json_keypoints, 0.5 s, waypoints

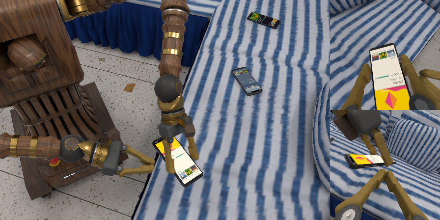R 592 223 597, 52 81 -27, 85 -53 6, 0. L 617 312 593, 61 -9 -79, 18 -95 24, 74. Camera 897 115 1279, -54 27 -80, 45 89 0
{"right": {"points": [529.3, 125.7, 629.7, 583.4, 228.0, 596.2, 600.3, 217.5, 597.5]}, "left": {"points": [544.1, 322.5, 687.7, 625.4, 267.0, 604.6, 608.9, 356.5, 581.7]}}

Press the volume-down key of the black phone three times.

{"right": {"points": [527.2, 138.3, 625.2, 581.0, 241.2, 593.2, 598.0, 230.8, 594.5]}, "left": {"points": [543.7, 322.0, 688.1, 624.2, 271.1, 603.8, 609.4, 351.5, 583.2]}}
